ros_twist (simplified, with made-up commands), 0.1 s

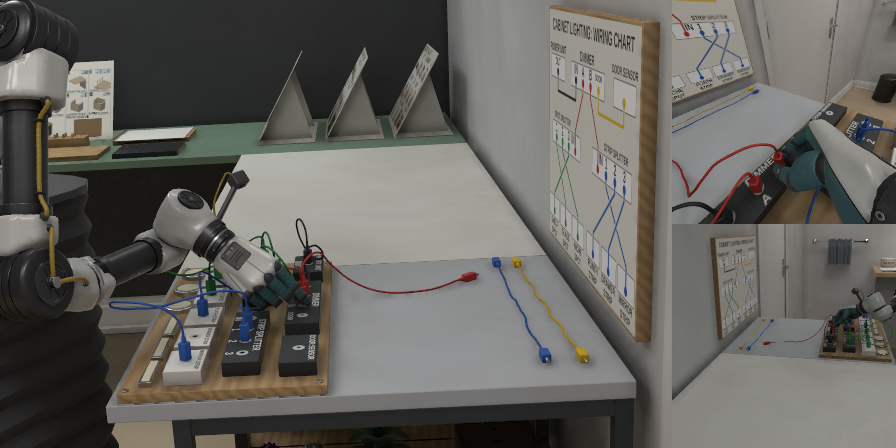R 260 -427 870, 55 -39 -74, -55 -83 3, 0, tips 16 39 124, 16 61 127, 7 45 63, -10 43 56, -22 42 51. Base. Camera -940 -1238 1363, 82 51 -25, 51 -86 -6

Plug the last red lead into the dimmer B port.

twist: {linear: {x: 0.001, y: 0.000, z: 0.010}, angular: {x: 0.00, y: 0.00, z: 0.00}}
gripper: {position: 0.000}
thumb: {thumb_x: -0.010, thumb_y: -0.071, thumb_z: 0.020}
index: {index_x: -0.009, index_y: 0.086, index_z: 0.025}
middle: {middle_x: 0.000, middle_y: 0.000, middle_z: 0.000}
ring: {ring_x: 0.000, ring_y: 0.000, ring_z: 0.000}
little: {little_x: 0.000, little_y: 0.000, little_z: 0.000}
cmd_vel: {linear: {x: 0.000, y: 0.000}, angular: {z: 0.00}}
